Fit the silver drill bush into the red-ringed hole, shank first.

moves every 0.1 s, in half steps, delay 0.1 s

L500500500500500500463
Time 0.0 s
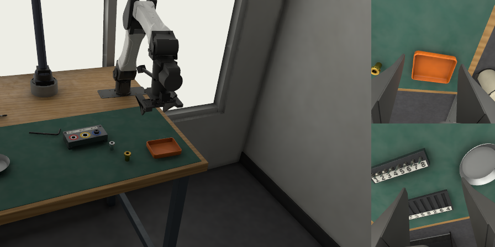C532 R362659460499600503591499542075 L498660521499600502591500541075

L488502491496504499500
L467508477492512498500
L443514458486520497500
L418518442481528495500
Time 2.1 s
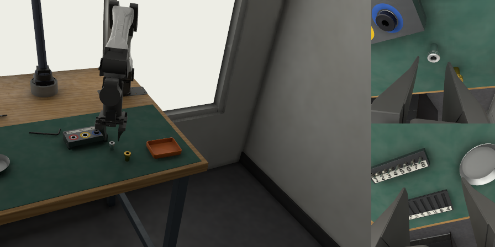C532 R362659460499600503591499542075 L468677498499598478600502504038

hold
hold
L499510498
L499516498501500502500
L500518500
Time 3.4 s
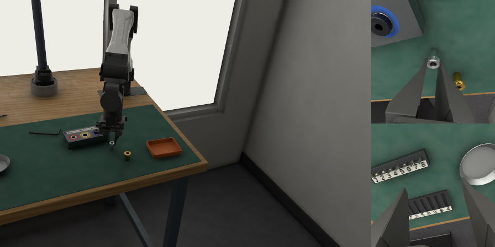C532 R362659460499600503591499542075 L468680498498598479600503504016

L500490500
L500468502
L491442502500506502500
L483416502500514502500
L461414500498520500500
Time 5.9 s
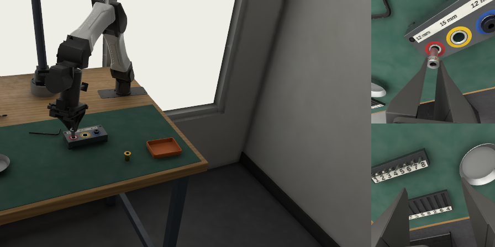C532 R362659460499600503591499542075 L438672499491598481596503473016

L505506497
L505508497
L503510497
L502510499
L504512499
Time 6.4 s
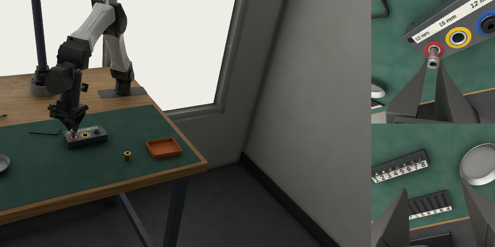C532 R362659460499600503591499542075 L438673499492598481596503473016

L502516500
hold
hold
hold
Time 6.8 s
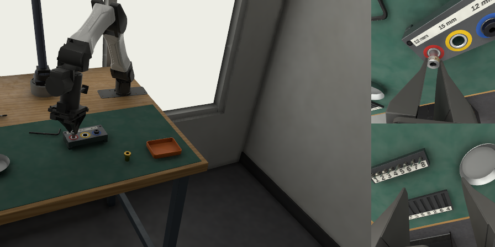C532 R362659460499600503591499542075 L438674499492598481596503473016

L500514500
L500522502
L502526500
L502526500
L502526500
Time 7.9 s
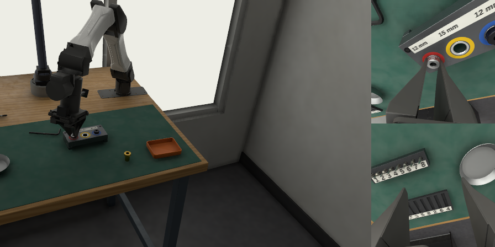C532 R362659460499600503591499542075 L438678499491598480596503473016

L498502500
L498496500500500500506
L502480500
L502460500500500502538
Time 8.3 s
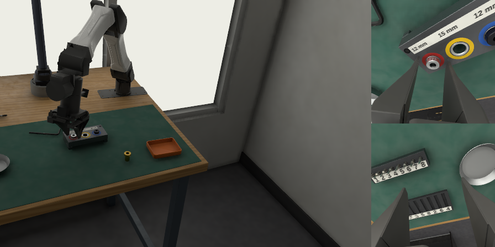C532 R362659460499600503591499542075 L438677499491598481596503473037

L500432502
L500414502
L501416502
L501432504
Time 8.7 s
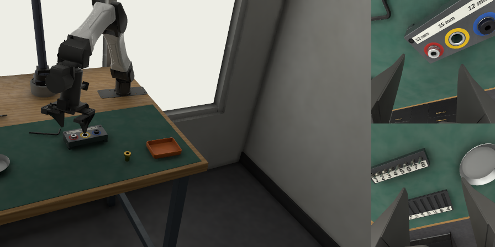C532 R362659461499600503591499542075 L438669500491598481596504473075

L501460504500500500500
L501480502
hold
hold
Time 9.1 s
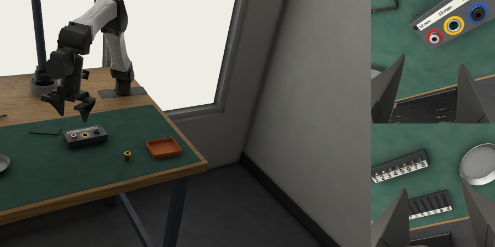C532 R362659460499600503591499542075 L438661500491598481596503473075

hold
hold
hold
hold
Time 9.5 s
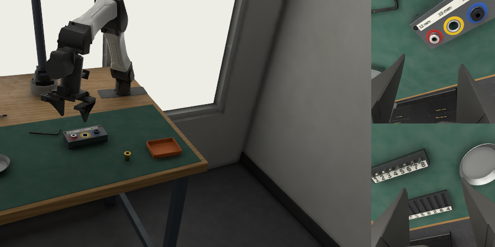C532 R362659460499600503591499542075 L438661500491598481596503473075

hold
hold
hold
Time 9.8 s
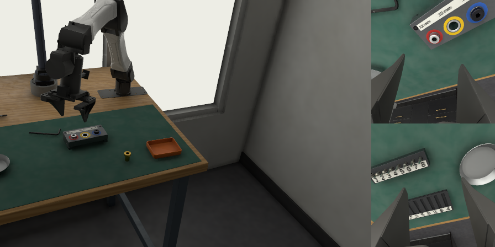C532 R362659460499600503591499542075 L438661500491598481596503473075

hold
hold
hold
hold
hold
hold
hold
hold
hold
hold
hold
hold
hold
hold
hold
L500494498
done
